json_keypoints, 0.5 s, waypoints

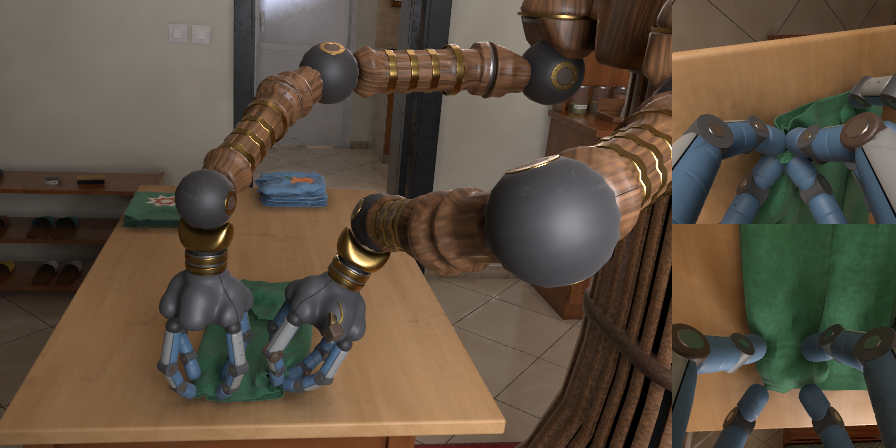R 725 167 23, 0 0 -100, -67 74 0, 48, tips 0 -34 179, 33 0 179, 0 33 179, -33 0 179. L 610 167 24, 46 1 -89, 68 64 35, 8, tips 0 15 174, 13 2 173, 0 -12 173, -13 0 172. Base. Camera 655 1064 584, -12 -94 -33, -99 10 5
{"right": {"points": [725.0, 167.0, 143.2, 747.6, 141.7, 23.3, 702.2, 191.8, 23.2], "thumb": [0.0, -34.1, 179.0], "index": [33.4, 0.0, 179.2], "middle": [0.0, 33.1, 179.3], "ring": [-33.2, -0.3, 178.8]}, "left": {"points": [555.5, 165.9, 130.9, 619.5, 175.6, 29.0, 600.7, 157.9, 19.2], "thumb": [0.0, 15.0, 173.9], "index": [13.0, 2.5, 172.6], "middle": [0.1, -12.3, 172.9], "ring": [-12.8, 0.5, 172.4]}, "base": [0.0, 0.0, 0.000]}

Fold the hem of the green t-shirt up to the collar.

{"right": {"points": [724.3, 165.7, 138.3, 742.9, 144.9, 18.3, 705.6, 186.0, 18.3], "thumb": [0.0, -27.4, 176.5], "index": [24.7, -0.4, 175.3], "middle": [-0.1, 23.4, 175.2], "ring": [-24.7, -0.3, 175.3]}, "left": {"points": [555.4, 166.0, 130.8, 616.9, 173.3, 27.6, 603.3, 160.5, 20.5], "thumb": [0.0, 2.3, 165.8], "index": [-5.8, -0.3, 160.2], "middle": [0.4, 6.8, 160.2], "ring": [6.1, -0.3, 160.2]}}
